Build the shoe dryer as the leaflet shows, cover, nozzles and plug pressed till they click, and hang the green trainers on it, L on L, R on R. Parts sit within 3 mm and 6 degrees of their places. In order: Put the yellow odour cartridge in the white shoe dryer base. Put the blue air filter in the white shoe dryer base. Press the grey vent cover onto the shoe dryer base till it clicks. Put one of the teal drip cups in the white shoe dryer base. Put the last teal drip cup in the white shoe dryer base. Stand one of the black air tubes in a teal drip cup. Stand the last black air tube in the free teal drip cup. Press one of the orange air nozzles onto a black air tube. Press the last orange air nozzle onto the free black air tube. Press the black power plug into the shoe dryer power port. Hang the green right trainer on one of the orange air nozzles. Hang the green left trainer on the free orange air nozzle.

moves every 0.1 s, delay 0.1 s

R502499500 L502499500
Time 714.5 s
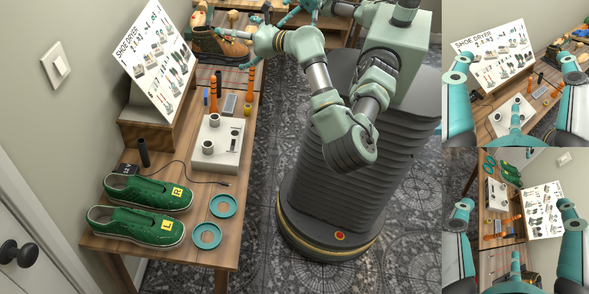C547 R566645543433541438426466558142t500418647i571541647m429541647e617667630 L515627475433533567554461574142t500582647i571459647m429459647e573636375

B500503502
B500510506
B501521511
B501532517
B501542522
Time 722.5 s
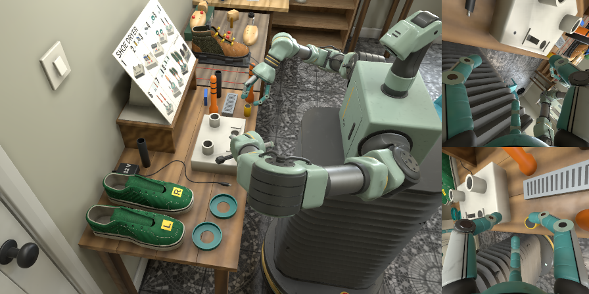C547 R530714518449577461561564547053t500465647i530517647m471517647e620699563 L526705435511576564426464556124t500570647i561465647m439465647e527621339

R497520503
R498519502
R500516500
R500510500
R501507499
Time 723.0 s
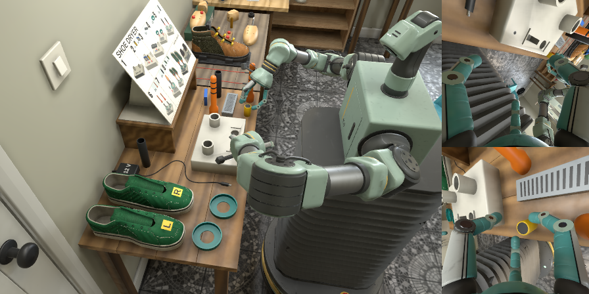C547 R529722519449576461561564547053t500465647i530517647m471517647e621703561 L525705435511576564426464556124t500570647i561465647m439465647e527621339

hold
R501501499
hold
hold
R501500499
R501502499
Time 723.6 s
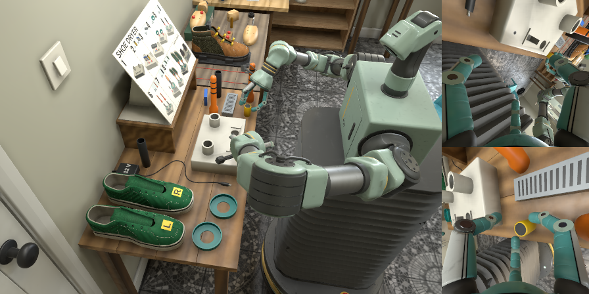C547 R529723519449577461561564547053t500465647i530517647m471517647e622704560 L526705435511576564426464556124t500570647i561465647m439465647e527621339

R501503499
R501503499
hold
hold
hold
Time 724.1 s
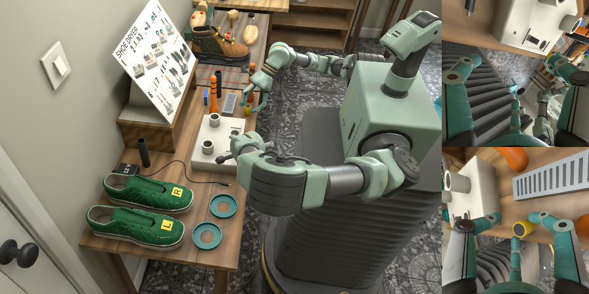C547 R529725519449576461561564547053t500465647i530517647m471517647e622705560 L526705435511576564426464556124t500570647i561465647m439465647e527621339

hold
Rt500509500i493496500m507496500
Rt500512500i490494500m510494500
Rt500506500i495497500m504497500
Rt500507497i490494496m510494496
Rt500503500i497498500m503498500
R500498499t500507498i492495497m508495497
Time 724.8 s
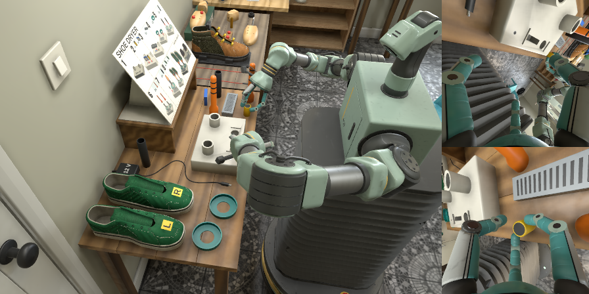C547 R529725519449577461561564547034t500475646i522512646m478512646e622705559 L526705435511576564426464556124t500570647i561465647m439465647e527621339

R501492499t500514495i481490491m519490491
R500484498t500519490i473486484m527486484
R500466496501498499500t500511494i478491488m522491488
R498451490501496499500t500487506i500504502m500505502e471476512
R494442477501491499500t500485507i500505503e454475510
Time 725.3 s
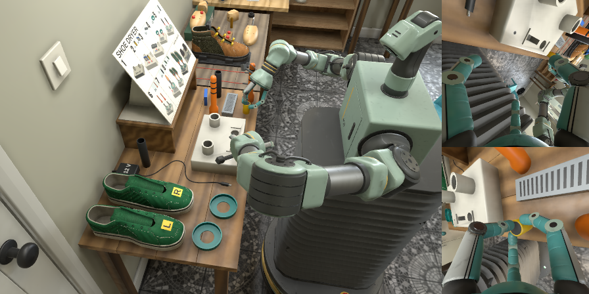C547 R529721518449577461561564547018t500490641i520505645m480505645e620703561 L526705435511576564426464556124t500570647i561465647m439465647e527621339

R490441463501485499500t500484507i500506502m500506502e437479502
R486443452501481499500t500496502i498506501m502506501e424478495
R484446447501478499500t500502499i497504500m503504500e419477488
R483462442500477499500i496503500e424485480
R482482437500477500500i496501499m504500499e431496472
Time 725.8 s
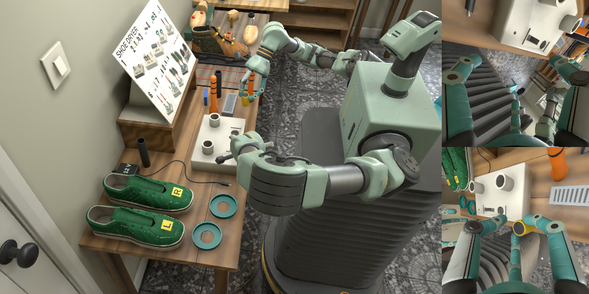C547 R524699505459578453552562559034t500476648i522513648m479514648e596693562 L525705435511576564426464556124t500570647i561465647m439465647e527621339

R481504434499477501500i496499499e442510465
R480519434498479502500i495498498m504499499
R485526448498483501500i495497498m505498499
R490527466498489501500i495497497m505497498
R496520484i494497497
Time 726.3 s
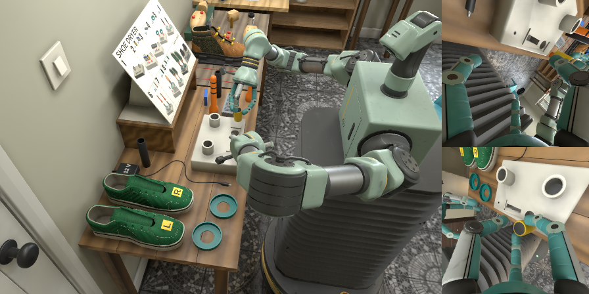C547 R516699479476578442531563571032t500477647i521514648m479514648e573696550 L525705435511576564426464556124t500570647i561465647m439465647e527621339

R500513494m506497497
Ri494498498
R501502499
Rm507498498
Ri493499498
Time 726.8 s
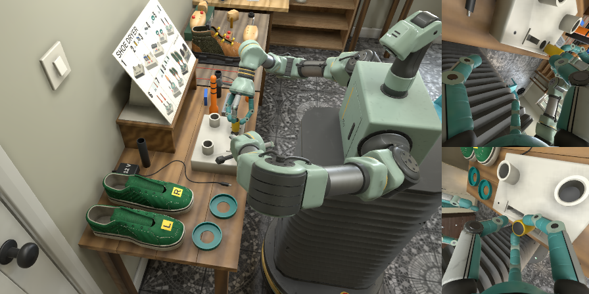C547 R515705475478577440527564572030t500478647i521511647m479511647e573699548 L526705435511576564426464556124t500570647i561465647m439465647e527621339

hold
hold
Ri492498497m508499497
R501499500
hold
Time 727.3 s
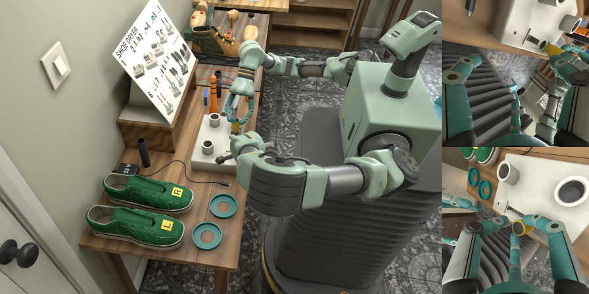C547 R515705475478577440527564572030t500478647i521511647m479511647e573699548 L525705435511576564426464556124t500570647i561465647m439465647e527621339

R501499501i491499497m508499497
hold
Rm509499497
Ri490499497
hold
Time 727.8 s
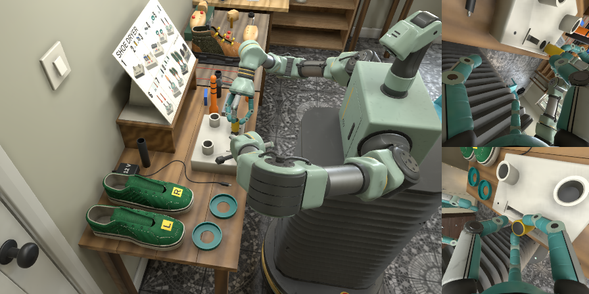C547 R515705475478577440527564572030t500478647i520511647m480511647e573699548 L525705435511576564426464556124t500570647i561465647m439465647e527621339

hold
R501501500m510499497
R502503500499500501500i489499497
R502506501498500501500
R502509502497500502500
R501509502i489499497m511499497
R501509501498500501500
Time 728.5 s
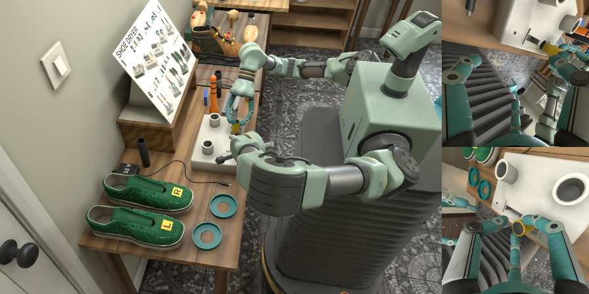C547 R515708476477575438526566570030t500478647i520511647m479511647e575701548 L525705435511576564426464556124t500570647i561465647m439465647e527621339

R501508500
R501508499i488499496m512498496
hold
Ri488498496
hold
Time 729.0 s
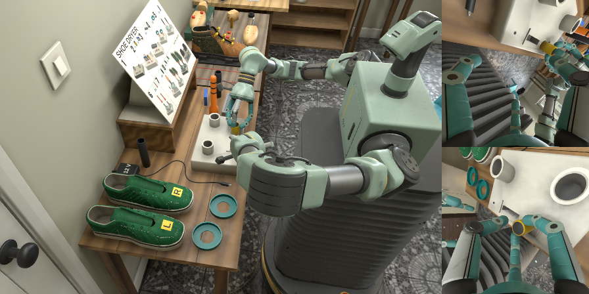C547 R515711476477574437526567570030t500478647i520512647m480511647e578704548 L525705435511576564426464556124t500570647i561465647m439465647e527621339

R501499500
Ri488498495m513498495
hold
R501500500
R501503500i487498495
R501508499m513498495
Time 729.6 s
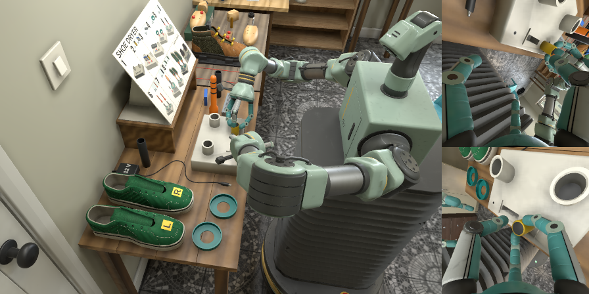C547 R515712476477574437526567570030t500478647i520511647m480511647e578704548 L525705435511576564426464556124t500570647i561465647m439465647e527621339

R501513499m514498495
R501516499e506511495
R501515500
R501512500m514498494
R501508500
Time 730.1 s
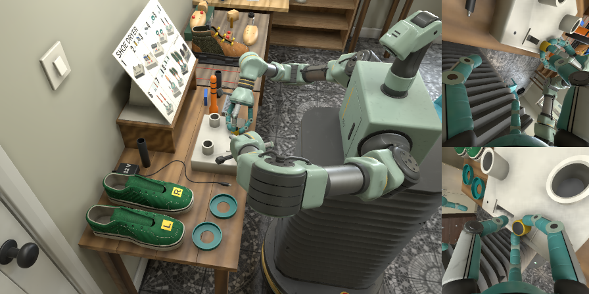C547 R515717476477574437526567570029t500478647i520511647m480511647e580707547 L525705435511576564426464556124t500570647i561465647m439465647e527621339

R501505499i486498494
Rm514498494
hold
Rm515498495
Rm515499495
Ri485500495
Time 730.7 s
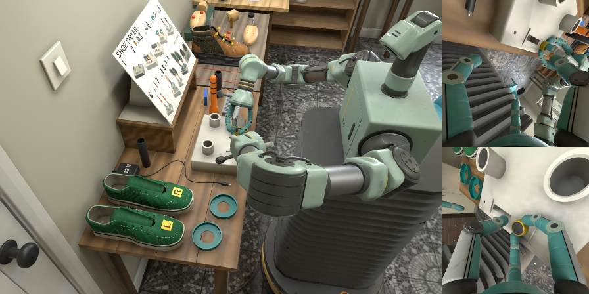C547 R515719476476574437526567570029t500478647i520510646m480510646e581708547 L526705435511576564426464556124t500570647i561465647m439465647e527621339

Rt500495500i489503496m510502496
Rt500488500i497508497m503507497
Ri499509497m501508497
Ri501509498m499508498
Ri502508499m498507500
Ri503508501m496507501
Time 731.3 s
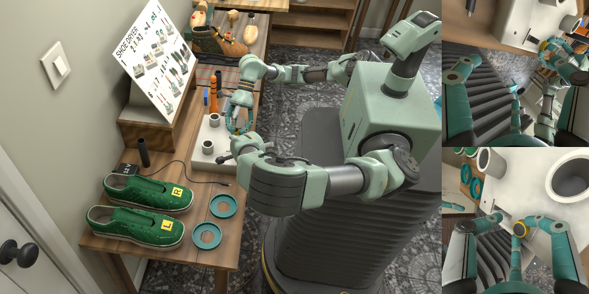C547 R515719476476574437526567570040t500466647i521514643m479514643e581708547 L525705434511576564426464556124t500570647i561465647m439465647e527621339

Ri505507502m495507502
Ri507507503m494507503
Ri508507503m492507503 L499499498500499499500
R501499500i509507504m491507504 L487501488501496496500
R501494500i510507504m490507504 L474504476503493493500
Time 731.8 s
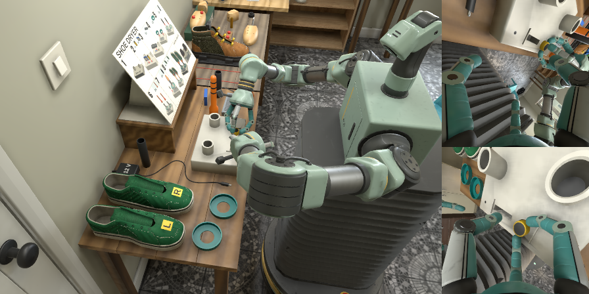C547 R515719476476574437526567570044t500466647i523517643m477516644e581708547 L525705434511576564426464556124t500570647i561465647m439465647e527621339

R501483500i511507504m490507504 L463506466505491491500e510540458
R501468500500501499500i510506503m491506502 L461506463505491490500e511529467
R499448503501506496500i506502501m496502501 L472504473504493493500e508515481
R499436506501511492500i498496499m502496499 Le503507493
R499448506501511492500i496494499m504495499 L496499496501499499500
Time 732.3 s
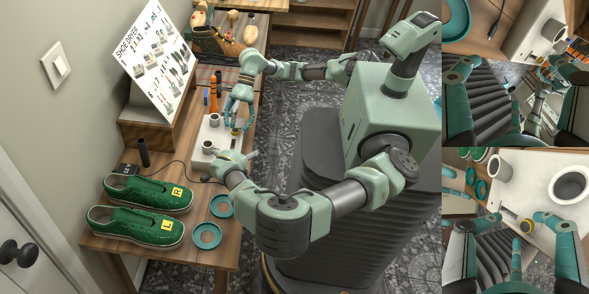C547 R515710476476575438528566569062t500466647i535523648m466523648e577704548 L512707424513572569416471546124t500570647i561465647m439465647e530633325

R500470504
Ri497497499m502498499
L501499500
R501498500
hold
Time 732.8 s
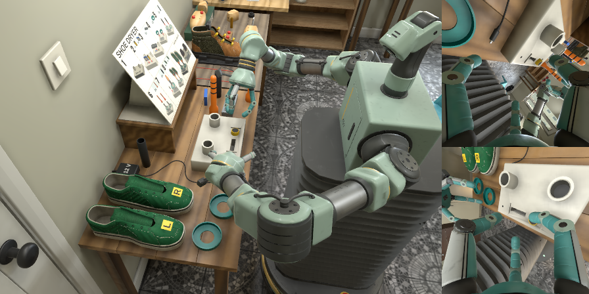C547 R514698478476577441539564566053t500466647i530517646m470518646e571696549 L511707423513571569416471545124t500570647i561465647m439465647e530633325

hold
hold
hold
L501499501
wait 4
R498475505501510493500t500505500i496498500m504497500
R495450511502520486500
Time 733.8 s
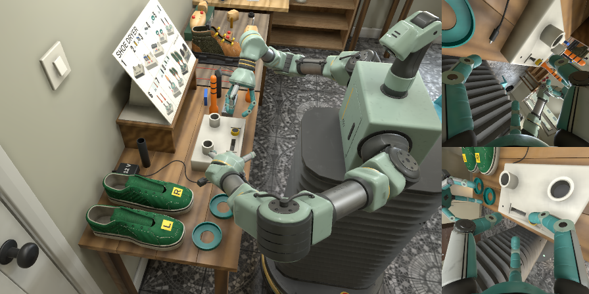C547 R514697478476577441539564566053t500466647i530517646m470518646e571695549 L511707423513571569416471545124t500570647i561465647m439465647e530633325

R493430517503528480500t500505500e465439499
R492427520504531478500t500501500i499500500m501499500e467432498
R489435527504532479500t500506498i493496498m507496498
R485446535503532480500t500501500i498499500m502499500
R479463547503533481500t500504499i495497499m505497499
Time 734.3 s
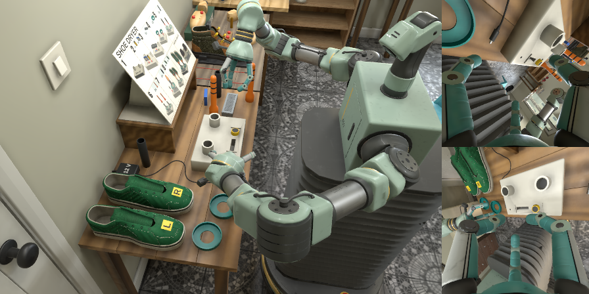C547 R511673486477585453577545545038t500473646i524514646m477513646e560674549 L511707423513571569416471545124t500570647i561465647m439465647e530633325

R475478557503534482500t500498501i501500501m498501501
R471489565504535483500e511460512 Le499502500
R470495569505535485500i502501501e513460511
R469499570505536486500e509464506
R471503568505536488500e505468502
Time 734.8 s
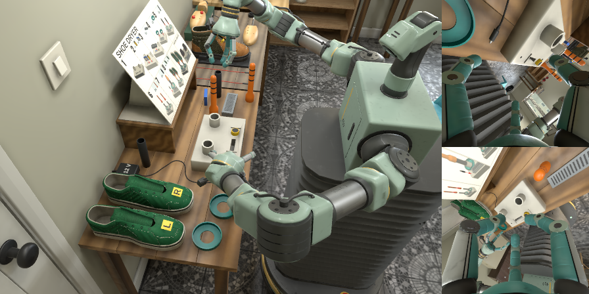C547 R501666508480592465597524508039t500472647i523513646m476514646e562655553 L511707423513571569416471545124t500570647i561465647m439465647e530633325

R474515560505537489500
R478528550506537491500
R484547537506537492500e498515500
R488561526506537493500
R492571519506537494500
